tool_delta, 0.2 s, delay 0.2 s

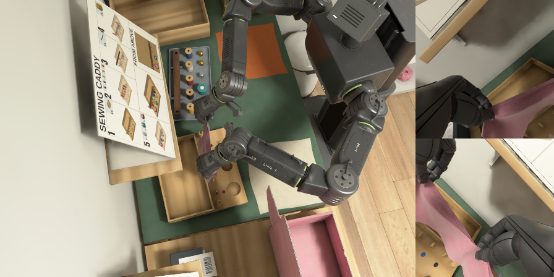R -60 1244 543, 1 100 1, -96 1 -27, 0, tips 12 34 105, 17 45 105, 2 43 107, -10 39 102, -23 40 92. L -55 1245 381, 0 100 0, 96 -1 27, 0, tips 14 -35 105, 17 -47 105, 4 -43 106, -11 -38 103, -23 -40 91. Base. Camera 1458, -4 93 36, 100 4 0

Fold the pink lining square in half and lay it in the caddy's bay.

R500495497499500500500t501515494i500495498m502493497r500500500l500500500 L500505497501500500500t500486495i499506497m500504497r500500500l500500500 B498500500
